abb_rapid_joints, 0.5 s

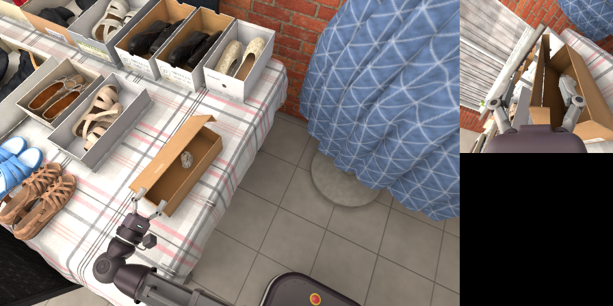R joints -95 94 94 -92 -94 -39, 185 669 201, 100 2 4, 4 -62 -78, 60. Torso joints 434. Camera 100 374 883, 38 23 -90, 46 -89 -3
MoveAbsJ [-95.2,94.3,94.3,-92.1,-94.2,-38.7], vmax, fine, tool0;
g_MoveTo 59.7;
Set_torso [433.6];

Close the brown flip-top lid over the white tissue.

MoveAbsJ [-93.0,69.4,69.4,-96.3,-78.5,-22.3], vmax, fine, tool0;
